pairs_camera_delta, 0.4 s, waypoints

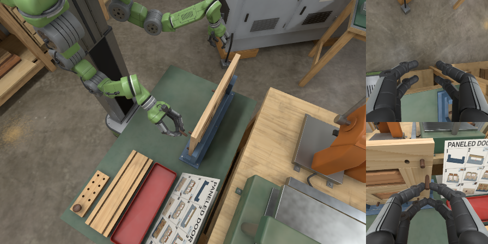R -20 37 775, 67 66 33, -55 74 -38, 4, tips 18 -9 147, 18 11 147, -18 6 146, -18 -4 146. L 216 -460 1105, 33 30 89, 83 36 -43, 35, tips 19 25 146, 18 -26 147, -18 -26 147, -18 25 147. Base. Camera 972, 1 -42 -91

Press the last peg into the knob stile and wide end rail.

R: position x=+27 y=-30 z=-9 rotation rx=-9.1 ry=-2.8 rz=-5.4 grip=-4 thumb thumb_x=+0 thumb_y=+12 thumb_z=-5 index index_x=+0 index_y=-17 index_z=-8 middle middle_x=+0 middle_y=-14 middle_z=-7 ring ring_x=+0 ring_y=+14 ring_z=-8 | L: position x=+0 y=+0 z=+0 rotation rx=-1.0 ry=+0.2 rz=+0.0 grip=-1 thumb thumb_x=+0 thumb_y=+0 thumb_z=+0 index index_x=+0 index_y=+0 index_z=+0 middle middle_x=+0 middle_y=+0 middle_z=+0 ring ring_x=+0 ring_y=-1 ring_z=+0 | base forward=+0 left=+0 turn_left=+0.0
